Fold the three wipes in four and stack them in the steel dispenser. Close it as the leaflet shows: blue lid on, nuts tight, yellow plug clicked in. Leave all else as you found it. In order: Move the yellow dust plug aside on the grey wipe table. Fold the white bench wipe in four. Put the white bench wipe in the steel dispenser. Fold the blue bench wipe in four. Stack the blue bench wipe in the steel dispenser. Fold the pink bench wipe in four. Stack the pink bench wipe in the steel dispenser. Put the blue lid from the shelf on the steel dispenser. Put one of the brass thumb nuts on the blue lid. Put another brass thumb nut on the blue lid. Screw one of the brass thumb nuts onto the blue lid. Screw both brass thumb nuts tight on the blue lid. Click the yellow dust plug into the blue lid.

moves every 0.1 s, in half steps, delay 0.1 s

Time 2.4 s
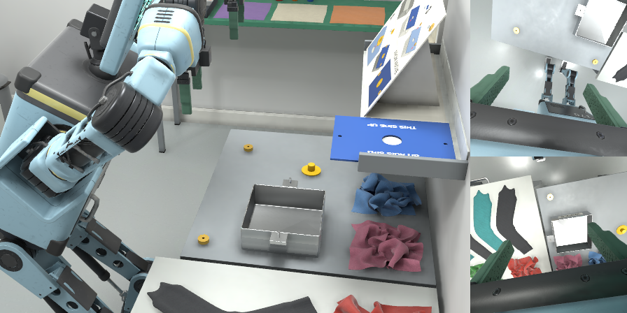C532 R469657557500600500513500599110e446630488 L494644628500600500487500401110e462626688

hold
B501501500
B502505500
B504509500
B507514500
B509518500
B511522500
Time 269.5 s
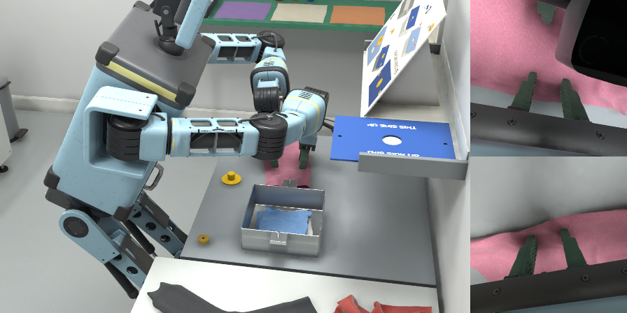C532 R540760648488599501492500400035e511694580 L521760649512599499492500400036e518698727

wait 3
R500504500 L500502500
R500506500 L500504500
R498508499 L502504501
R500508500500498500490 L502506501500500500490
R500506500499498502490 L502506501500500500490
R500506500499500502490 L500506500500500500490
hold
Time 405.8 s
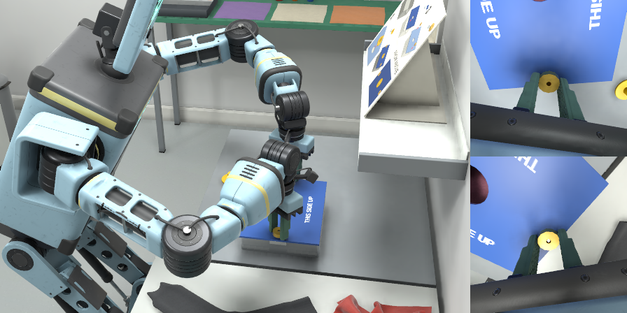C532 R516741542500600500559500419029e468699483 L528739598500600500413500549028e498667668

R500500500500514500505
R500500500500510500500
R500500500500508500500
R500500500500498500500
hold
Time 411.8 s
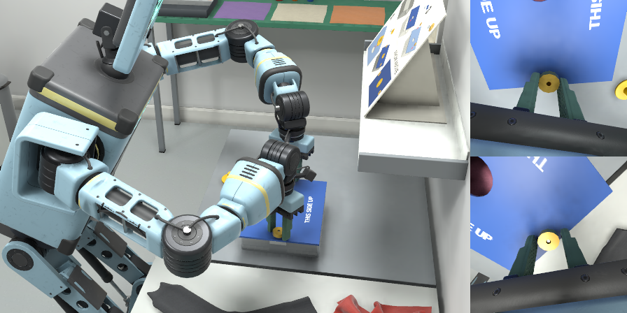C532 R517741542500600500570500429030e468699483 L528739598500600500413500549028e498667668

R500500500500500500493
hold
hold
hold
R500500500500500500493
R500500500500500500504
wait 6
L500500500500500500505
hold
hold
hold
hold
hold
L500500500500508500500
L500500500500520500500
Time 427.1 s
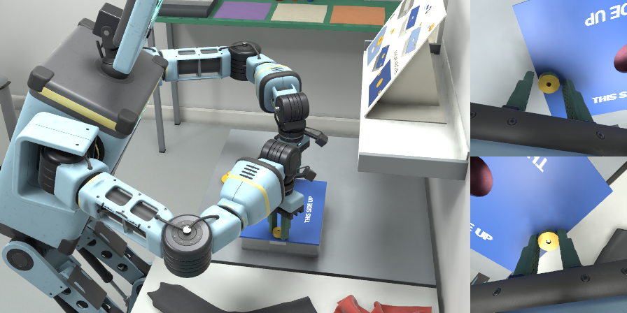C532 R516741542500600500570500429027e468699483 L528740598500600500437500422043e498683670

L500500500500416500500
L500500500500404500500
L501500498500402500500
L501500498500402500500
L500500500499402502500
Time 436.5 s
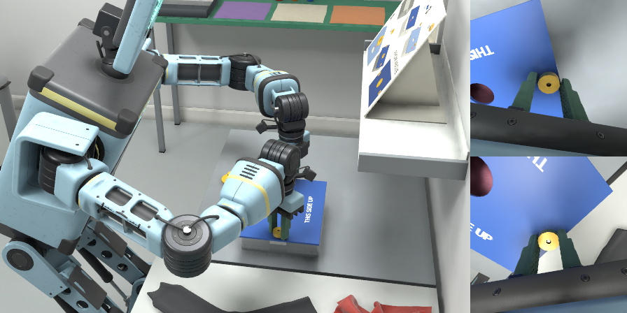C532 R516741542500600500570500429027e468699483 L528740598501600499563500577035e498692670

hold
L500500500500500500495
hold
L500500500500500500495
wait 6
L500500500500508500500
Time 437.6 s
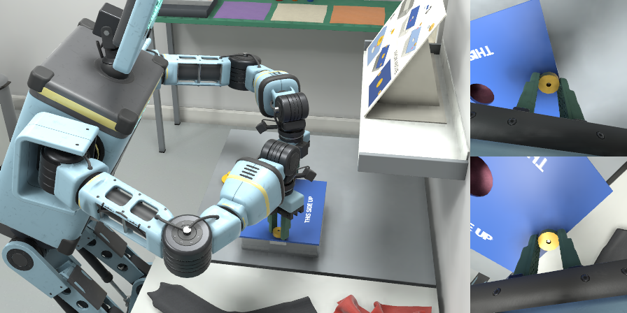C532 R516741542500600500570500429027e468699483 L528740598501600499564500577027e498692670

L500500500500536500500
L498500499500564500500
L498500499500576500500
L498500499500578500500
L500500500500580500500
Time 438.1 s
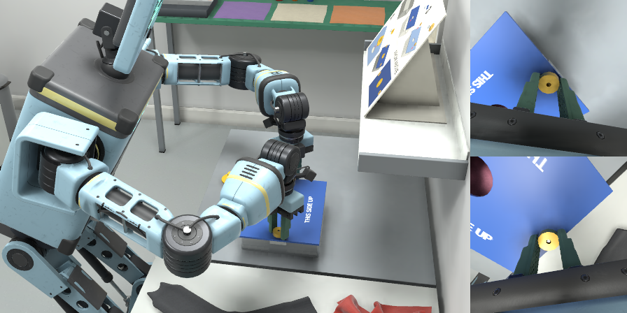C532 R516741542500600500570500429027e468699483 L528740598500600499595500532027e498691670

L500500500500580500500
L500500500500578500500
L500500500500578500500
L500500500500580500500
L500500500500580500500
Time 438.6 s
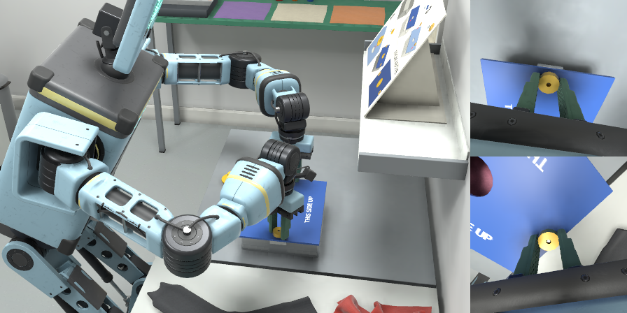C532 R516741542500600500570500429027e468699483 L528740598499600500591501458027e498690670

L500500500498578499500
L500500500498578499500
L500500500501578498500
L500500500501578498500
L500500500500580500500
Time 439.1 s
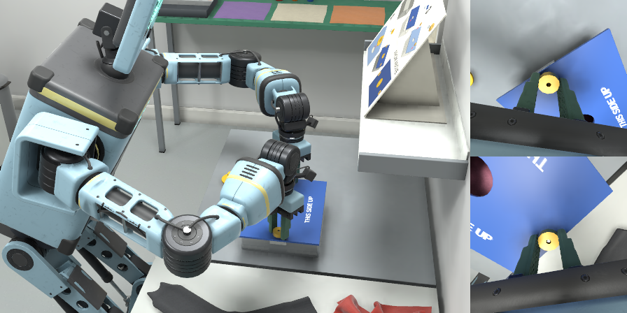C532 R516741542500600500570500429027e468699483 L527740598499600500546500411027e498689670

L500500500500580500500
L500500500498578499500
L500500500500578500500
L500500500500580500500
L500500500500580500500
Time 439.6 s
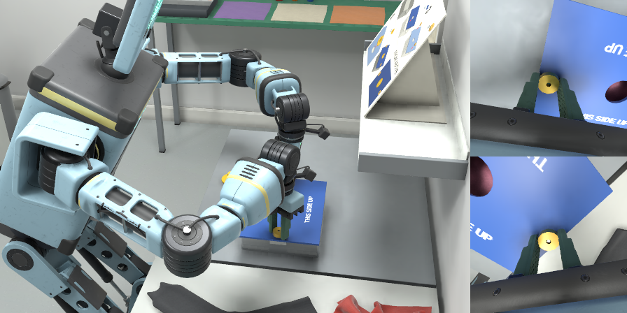C532 R516741542500600500570500429027e468699483 L527740598499600501465500406027e498688669

L500500500500570500500
L500500500500542500500
hold
hold
L500500500500500500516
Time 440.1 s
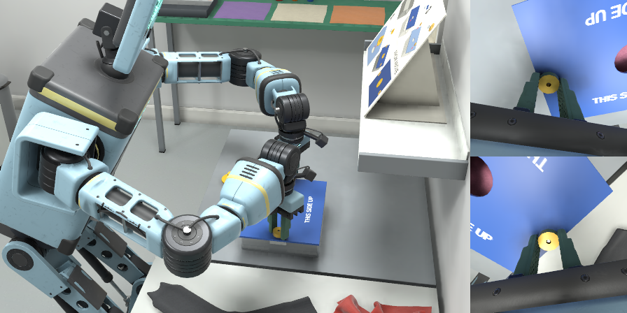C532 R516741542500600500570500429027e468699483 L528740598499600501436500423027e498688669

hold
hold
hold
hold
L500500500500490500500
L500500500500454500500
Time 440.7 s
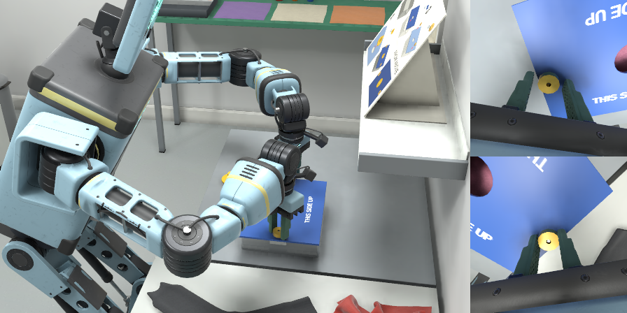C532 R516741542500600500570500429027e468699483 L528740598499600501437500422043e498688669

L500500500500420500500
L500500500500404500500
L500500500500402500500
L501500498500402500500
L501500498500402500500
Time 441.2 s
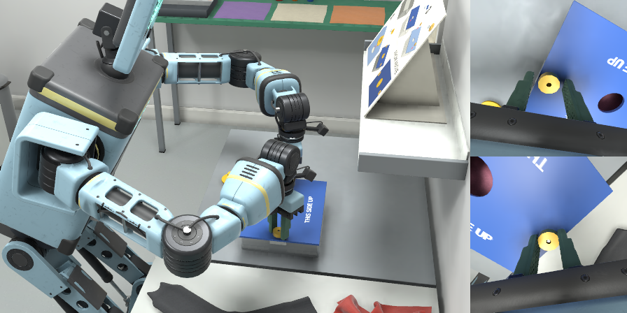C532 R516741542500600500570500429027e468699483 L528740598499600500510500400043e498689669

L500500500500400500500
L500500500500400500500
L500500500499402502500
L500500500499402502500
L500500500500402500500
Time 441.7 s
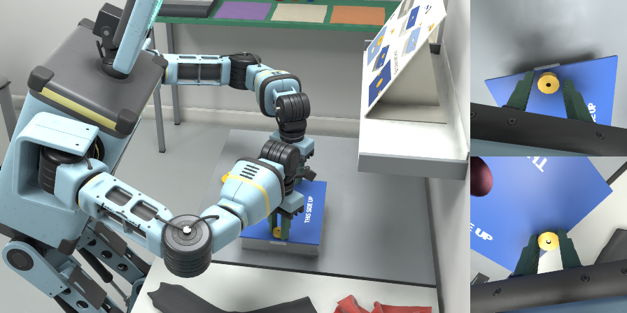C532 R516741542500600500570500429027e468699483 L528740598499600499590501457043e498692670

L501500498501402498500
L500500500500402500500
L498500499500402500500
L500500500500400500500
L501500498500400500500
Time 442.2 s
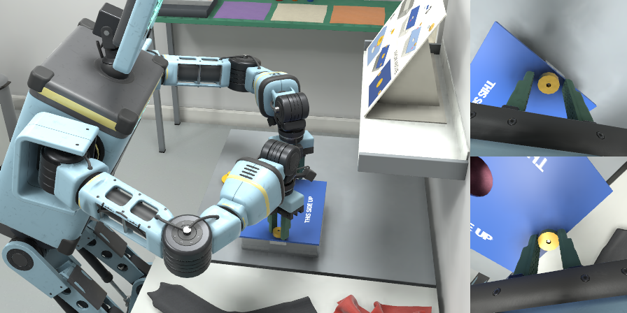C532 R516741542500600500570500429027e468699483 L527740598500600499592500539043e497693670

L500500500500416500500
L500500500500456500500
hold
L500500500
hold
L500500500500500500500
hold
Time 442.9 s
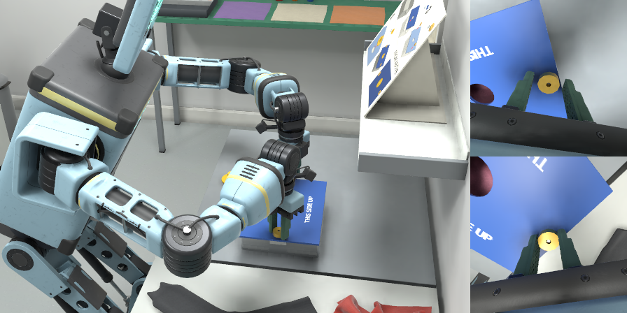C532 R516741542500600500570500429027e468699483 L528740598501600499564500577043e497695669

hold
L500500500500500500495
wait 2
L500500500500500500495
hold
L500500500500500500495
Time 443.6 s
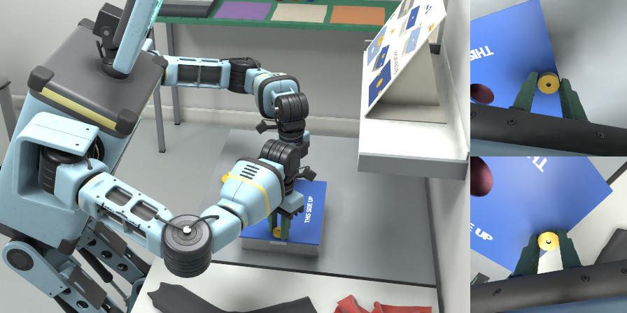C532 R516741542500600500570500429027e468699483 L528740598501600499564500577033e497695669

hold
L500500500500500500495
hold
L500500500500500500495
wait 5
L500500500500512500500
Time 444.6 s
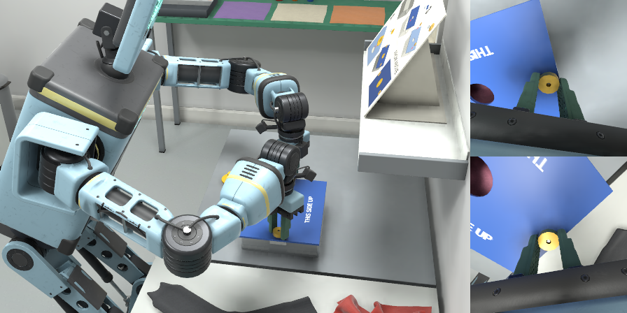C532 R516741542500600500570500429027e468699483 L528740598501600499564500577027e497695669

L500500500500544500500
L500500500500568500500
L500500500500578500500
L500500500500578500500
L500500500500578500500
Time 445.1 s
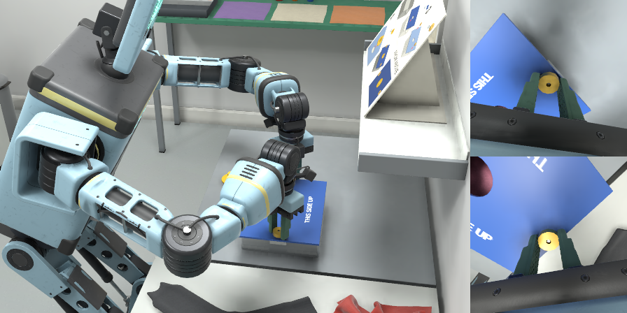C532 R516741542500600500570500429027e468699483 L528740598500600499596500529027e497694670

L500500500500580500500
L500500500500580500500
L500500500500578500500
L500500500500578500500
L500500500500578500500
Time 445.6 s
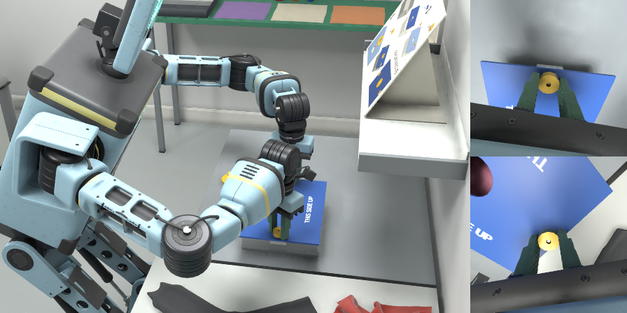C532 R516741542500600500570500429027e468699483 L528740598499600499593501463027e498692670

L500500500500580500500
L500500500498580499500
L500500500498578499500
L500500500501578498500
L500500500501578498500
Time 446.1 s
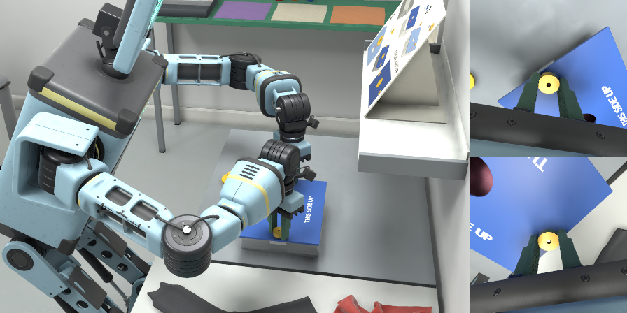C532 R516741542500600500570500429027e468699483 L527740598499600500543501410027e498691669

L500500500500580500500
L500500500500580500500
L500500500500578500500
L500500500500578500500
L500500500500580500500
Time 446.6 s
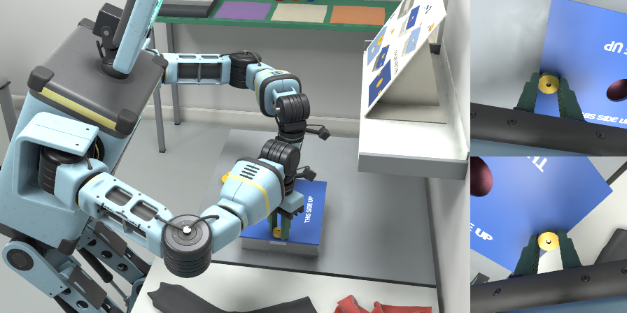C532 R516741542500600500570500429027e468699483 L528740598499600501463501407027e498690669

L500500500500566500500
L500500500500536500500
hold
hold
L500500500500500500516
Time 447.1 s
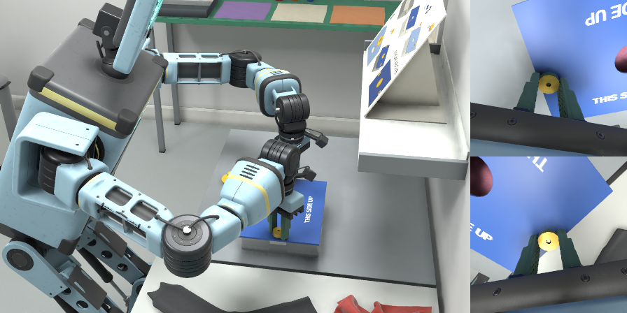C532 R516741542500600500570500429027e468699483 L528740598499600501436501423027e498689669

hold
hold
hold
hold
L500500500500484500500
L500500500500446500500
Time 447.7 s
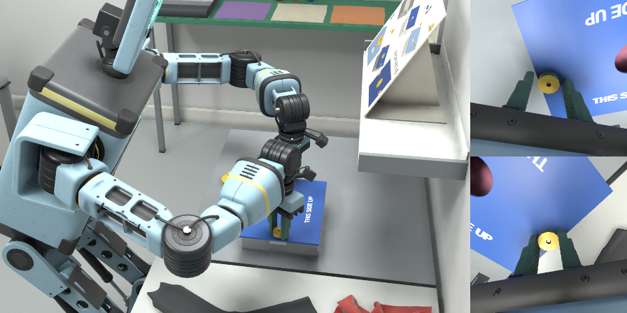C532 R516741542500600500570500429027e468699483 L528740598499600501436501423043e498689669

L500500500500414500500
L500500500500404500500
L500500500500402500500
L500500500500402500500
L498500499499402502500
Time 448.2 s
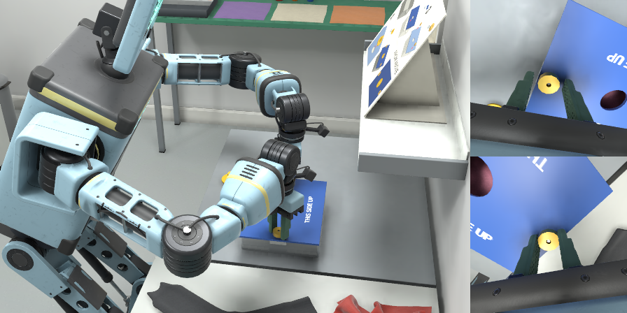C532 R516741542500600500570500429027e468699483 L528740598499600500504501400043e498691669

L498500499499400502500
L501500498500400500500
L502500499500402500500
L500500500500402500500
L500500500500402500500
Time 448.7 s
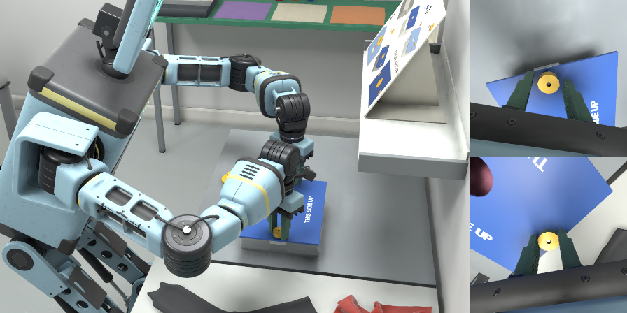C532 R516741542500600500570500429027e468699483 L528740598499600499588501452043e497693669

L500500500500402500500
L500500500500402500500
L500500500500402500500
L501500498500400500500
L501500498500400500500
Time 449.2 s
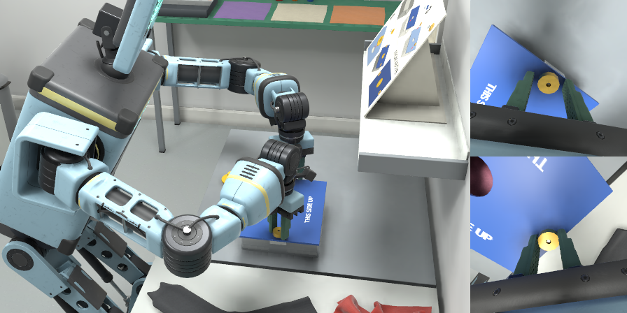C532 R516741542500600500570500429027e468699483 L528740598500600499591500542043e497696669

L500500500500424500500
L500500500500464500500
hold
hold
hold
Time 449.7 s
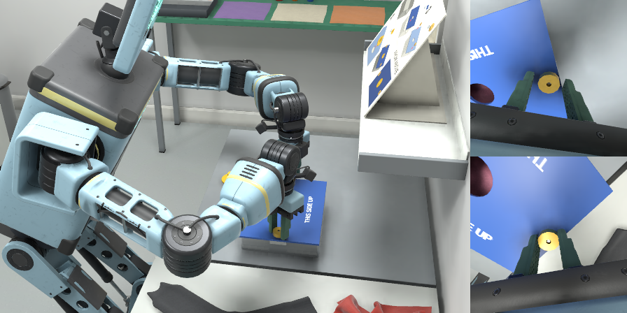C532 R516741542500600500570500429027e468699483 L528740598501600499564500577043e497697669

hold
L500500500500500500495
hold
L500500500500500500495
hold
L500500500500500500495
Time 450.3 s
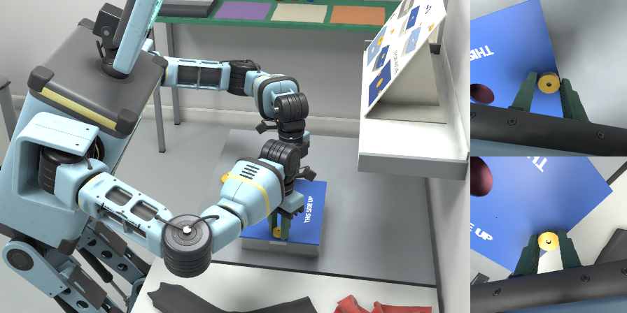C532 R516741542500600500570500429027e468699483 L528740598501600499564500577035e497697669

hold
L500500500500500500495
hold
L498500499500500500495
hold
hold
L500500500
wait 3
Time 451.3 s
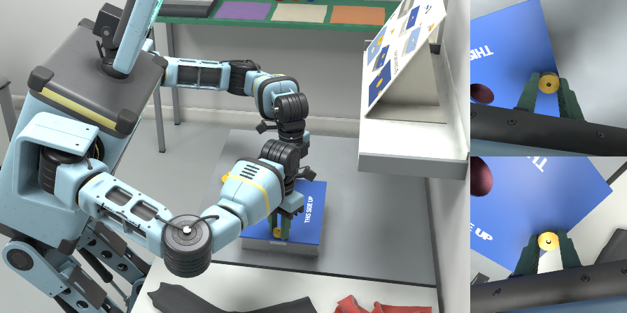C532 R516741542500600500570500429027e468699483 L528740598501600499564500577027e497697669

L500500500500518500500
L500500500500550500500
L498500499500572500500
L498500499500578500500
L498500499500578500500
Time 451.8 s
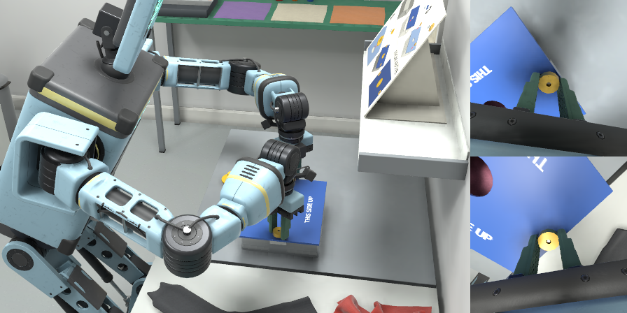C532 R516741542500600500570500429027e468699483 L528740598500600499589500546027e497696669

L500500500500578500500
L500500500500580500500
L500500500500580500500
L500500500500578500500
L500500500500578500500
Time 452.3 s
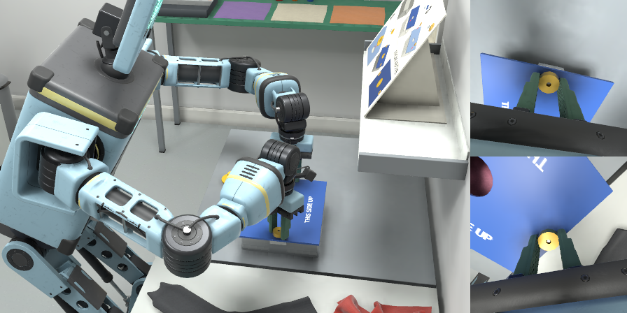C532 R516741542500600500570500429027e468699483 L527740598499600499594501467027e497694669

L500500500500580500500
L500500500500580500500
L500500500500578500500
L500500500501578498500
L500500500501578498500
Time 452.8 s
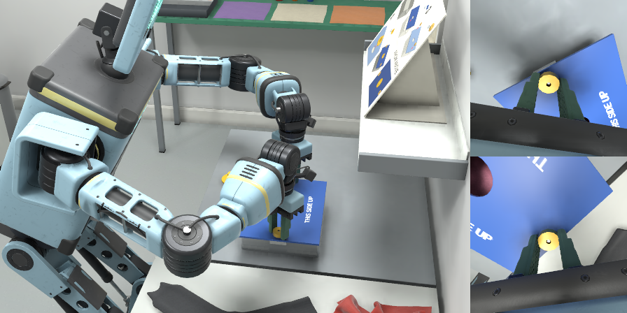C532 R516741542500600500570500429027e468699483 L527740598498600500553501415027e498693669

L500500500500578500500
L500500500500580500500
L500500500500580500500
L500500500500578500500
L502500501500578500500
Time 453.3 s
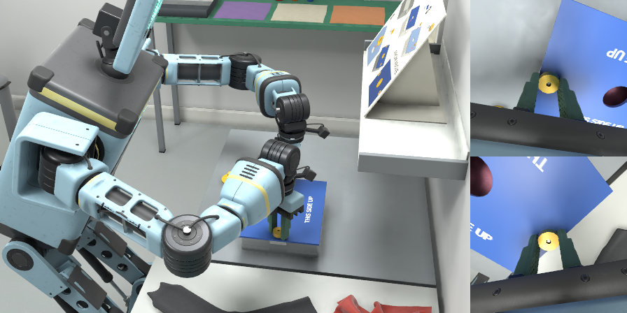C532 R516741542500600500570500429027e468699483 L527740598499600501474501403027e498691669

L500500500500580500500
L500500500500562500500
L500500500500528500500
hold
hold
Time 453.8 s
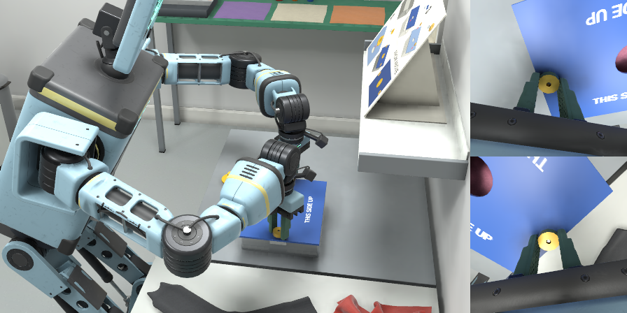C532 R516741542500600500570500429027e468699483 L527740598499600502436501423027e498690669

L500500500500500500516
hold
hold
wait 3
L500500500498500499500
L501500498496500499500
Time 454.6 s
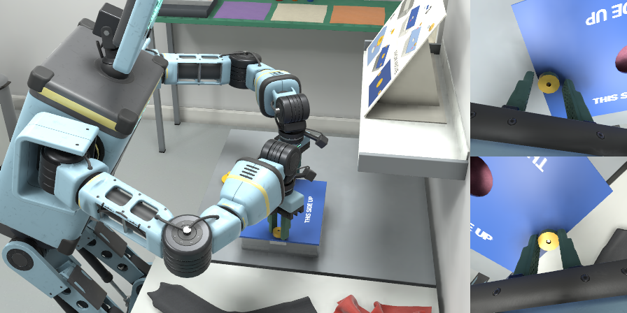C532 R516741542500600500570500429027e468699483 L527740598499600501436501423043e498690669

hold
L500500500
hold
hold
L500500500500494500500
L500500500500458500500
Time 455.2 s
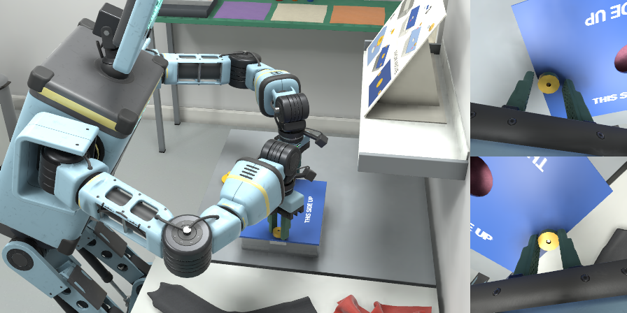C532 R516741542500600500570500429027e468699483 L527740598500600500437500423043e498690670

L500500500500420500500
L500500500500404500500
L501500498500402500500
L501500498500402500500
L500500500500402500500
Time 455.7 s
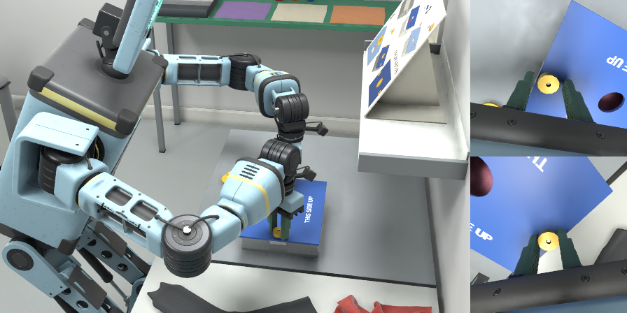C532 R516741542500600500570500429027e468699483 L528740598500600500518500402043e498692669

L500500500500402500500
L500500500499402502500
L500500500499402502500
L500500500500402500500
L500500500500400500500
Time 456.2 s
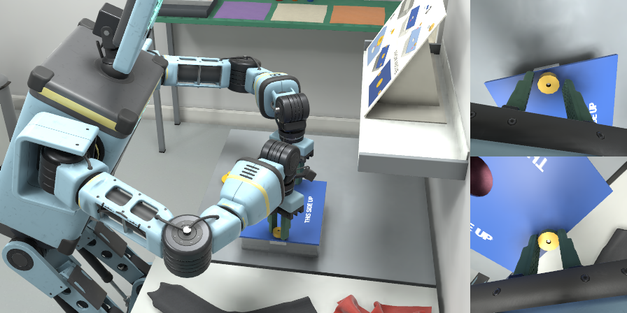C532 R516741542500600500570500429027e468699483 L528740598500600500585500447043e497694669

L498500499500400500500
L498500499500402500500
L500500500500402500500
L502500501500402500500
L502500501500402500500
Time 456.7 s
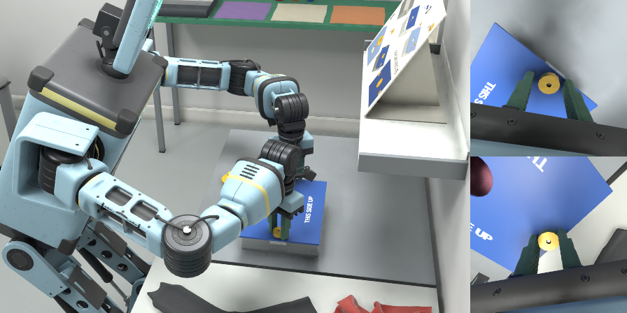C532 R516741542500600500570500429027e468699483 L528740598500600500589500546043e497697669

L500500500500414500500
L498500499500450500500
L500500500
hold
hold
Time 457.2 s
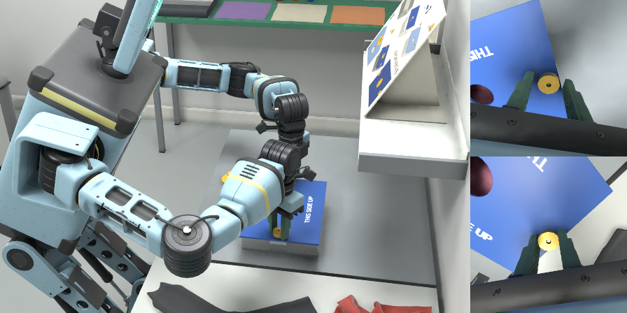C532 R516741542500600500570500429027e468699483 L528740598501600500564500577043e497698668

hold
L500500500500500500495
hold
L500500500500500500495
hold
L500500500500500500495
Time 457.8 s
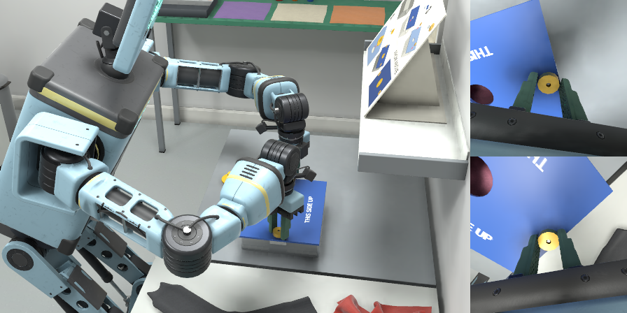C532 R516741542500600500570500429027e468699483 L528740598500600500564500577033e497698668

hold
L500500500500500500495
hold
L500500500500500500495
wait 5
L500500500500510500500
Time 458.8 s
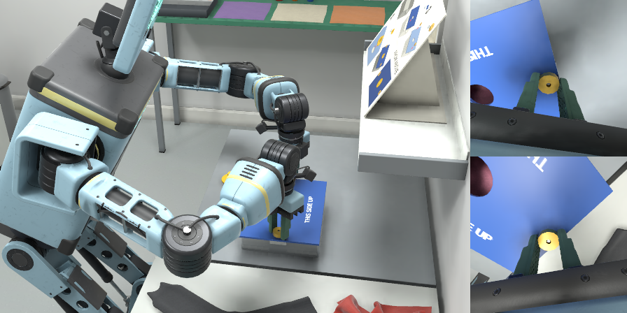C532 R516741542500600500570500429027e468699483 L528740598500600500564500577027e497698668

L500500500500540500500
L500500500500566500500
L500500500500576500500
L500500500500578500500
L500500500500580500500
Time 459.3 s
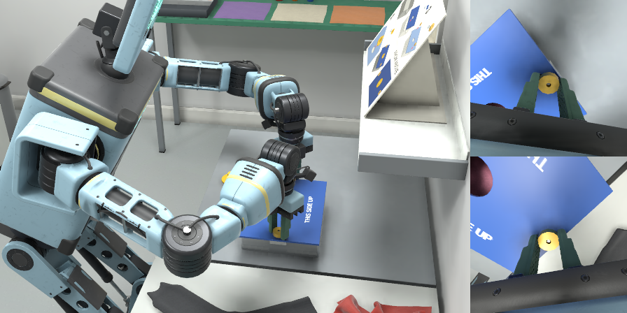C532 R516741542500600500570500429027e468699483 L528740598500600500590500544027e497697669

L500500500500580500500
L500500500500578500500
L500500500500578500500
L500500500501580498500
L500500500501580498500
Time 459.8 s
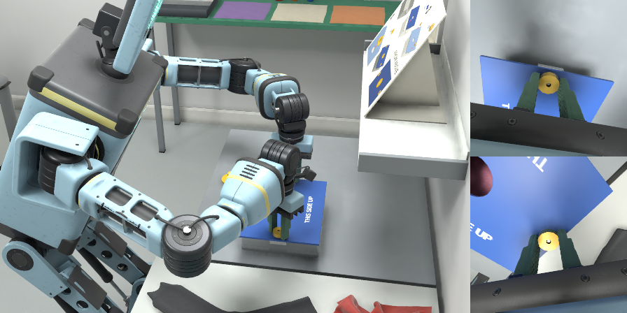C532 R516741542500600500570500429027e468699483 L528740598500600500596500471027e497695669

L500500500500578500500
L500500500500578500500
L500500500501578498500
L500500500501580498500
L500500500500580500500
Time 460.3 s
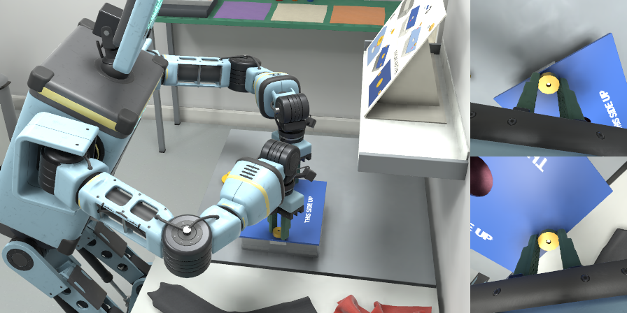C532 R516741542500600500570500429027e468699483 L528740598500600500544500410027e498693669

L500500500500578500500
L500500500500578500500
L500500500500580500500
L500500500500580500500
L500500500500578500500
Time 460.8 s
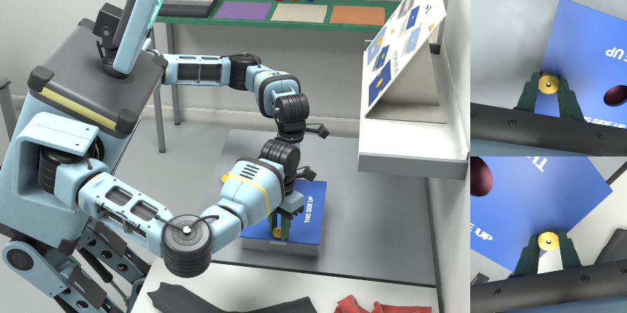C532 R516741542500600500570500429027e468699483 L528740598500600500478500402027e498692669

L500500500500568500500
L500500500500538500500
L500500500500512500500
hold
hold
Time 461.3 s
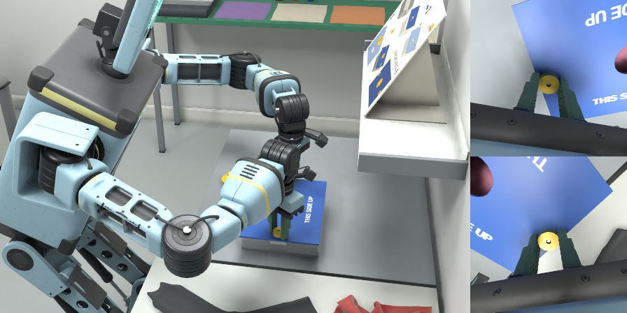C532 R516741542500600500570500429027e468699483 L528740598500600500436500423027e498691669

L500500500500500500516
hold
hold
hold
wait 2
L500500500500488500500
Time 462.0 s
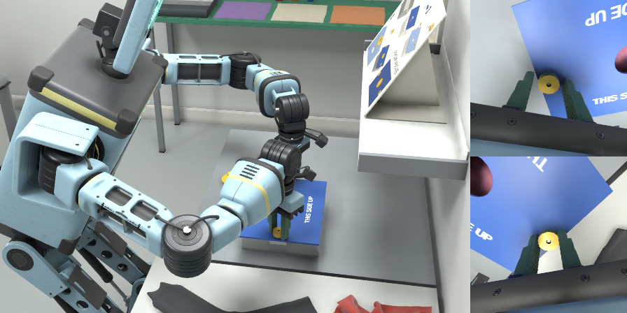C532 R516741542500600500570500429027e468699483 L528740598500600500436500423043e498691670

L500500500500450500500
L500500500500416500500
L498500499500404500500
L498500499500402500500
L501500498500402500500
